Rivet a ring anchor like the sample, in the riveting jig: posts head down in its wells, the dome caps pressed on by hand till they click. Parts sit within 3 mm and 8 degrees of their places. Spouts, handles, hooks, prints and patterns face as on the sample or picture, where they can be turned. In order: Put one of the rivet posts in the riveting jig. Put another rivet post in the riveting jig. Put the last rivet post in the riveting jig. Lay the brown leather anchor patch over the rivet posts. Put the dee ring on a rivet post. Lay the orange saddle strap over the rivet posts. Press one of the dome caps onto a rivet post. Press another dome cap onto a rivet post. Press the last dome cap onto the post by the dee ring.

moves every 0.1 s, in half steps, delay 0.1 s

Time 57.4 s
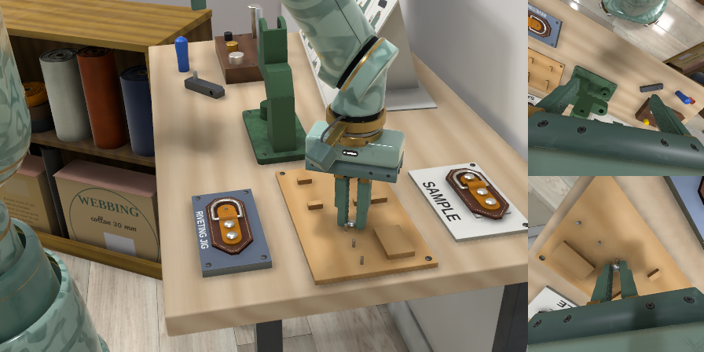C531 R523621422501600500406501534013e486513391 L466566492500600500458500591110e430500554

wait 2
R497482499
R496462501
R478454503500492500500
R454458507500484500500
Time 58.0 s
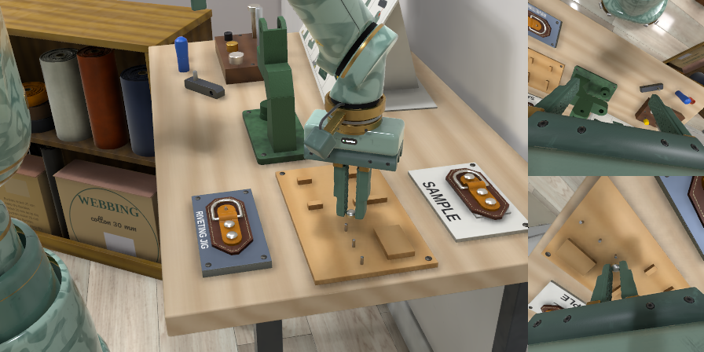C531 R522616423501600500406501533013e485510390 L466566492500600500458500591110e430500554

R429472513500474500500
R408488517499466503500
R399496516499464503500
R398498517500464500500
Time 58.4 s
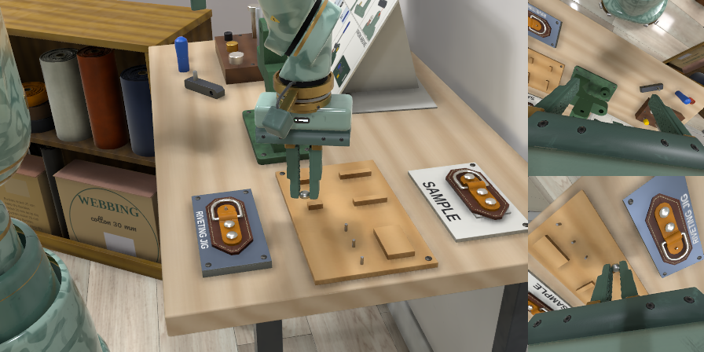C531 R506611426501600500401501512013e481501386 L466566492500600500458500591110e430500554

R396500518500464500500e495498489
R400500517501468502500e496514481
R433504512501476502500e502512492
R469506504501486502500
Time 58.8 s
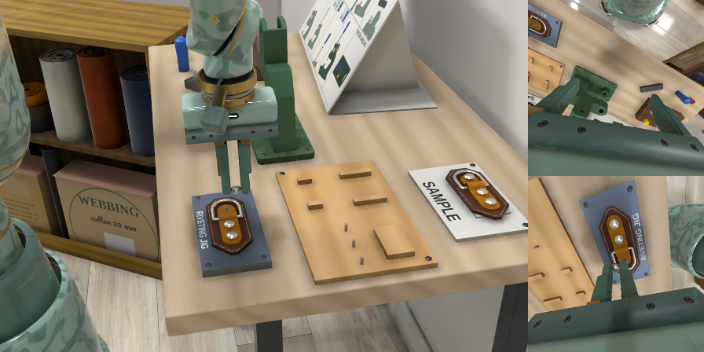C531 R484611429501600500401501487013e479500384 L466566492500600500458500591110e430500554

R491504501
R497502499
hold
hold
R500510500
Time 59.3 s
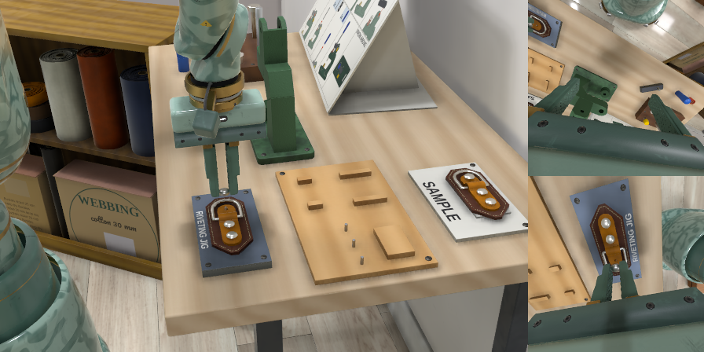C531 R482612430500600500402500483013e480501384 L466566492500600500458500591110e430500554

R498522501
R498522501
R500520500
R500516500
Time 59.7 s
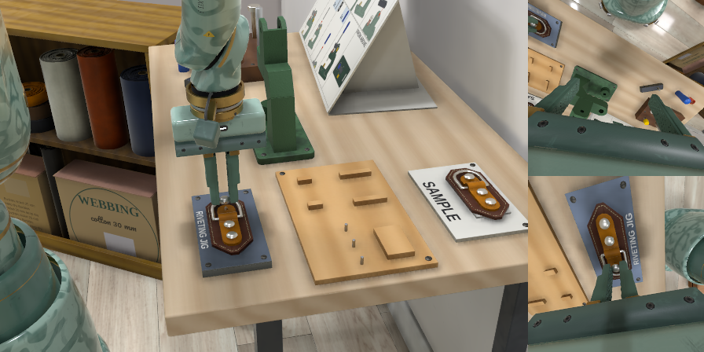C531 R482616430500600500401500483013e481504386 L466566492500600500458500591110e430500554

R500510500
hold
hold
hold
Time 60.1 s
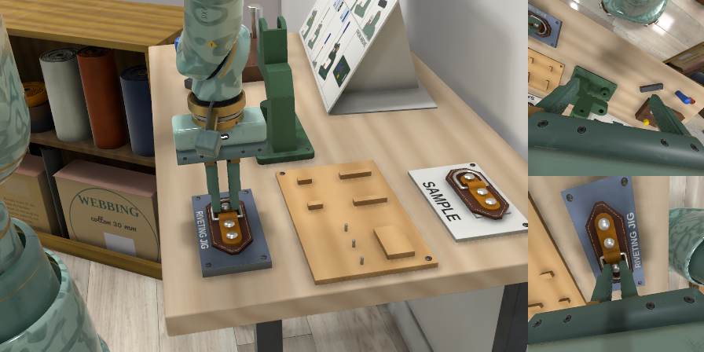C531 R482618430500600500401500483013e482506386 L466566492500600500458500591110e430500554

R499510498
R499518498
R499524498
R499530498
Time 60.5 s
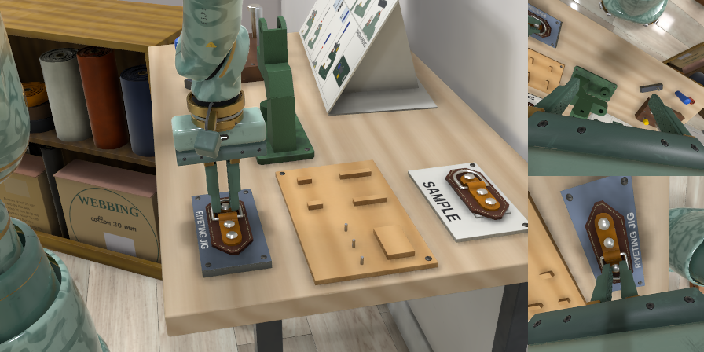C531 R482619430501600500402501483013e482506387 L466566492500600500458500591110e430500554

R499532498
hold
R499532498500500500500
hold
R499528498
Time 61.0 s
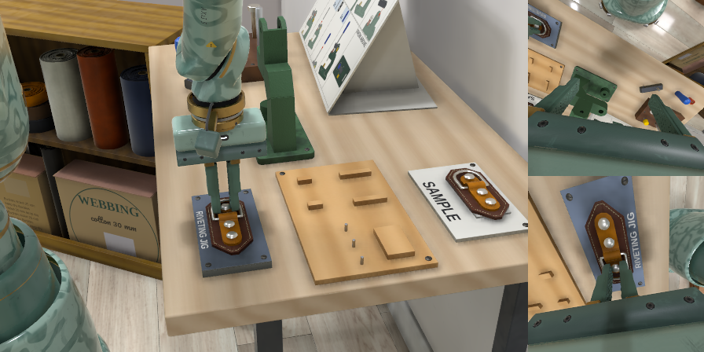C531 R482619430501600500402501482013e483506387 L465566492500600500458500591110e430500554

R499518498
R499506498
R499500498
R499496498
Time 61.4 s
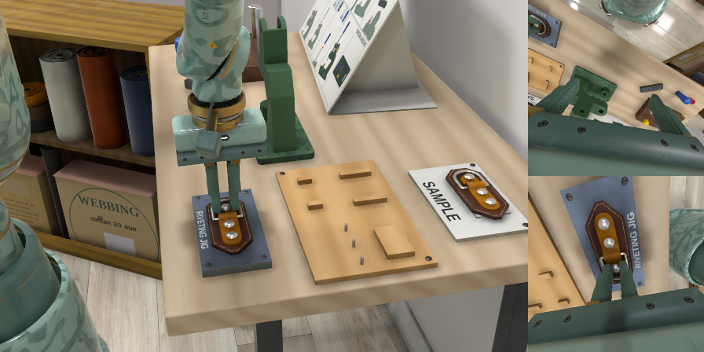C531 R482619430500600500402500482013e483506387 L466567492500600500458500591110e430500554

hold
R500498500500500500510
R500498500500500500508
hold
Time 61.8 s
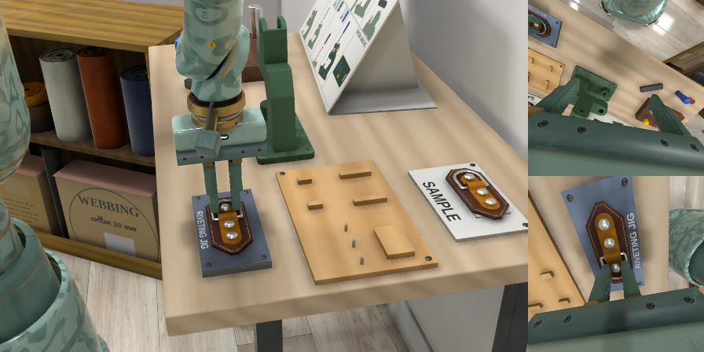C531 R482619430501600500402501482023e482506387 L466566492500600500458500591110e430500554

hold
hold
hold
R498484501
R498466501500500500540
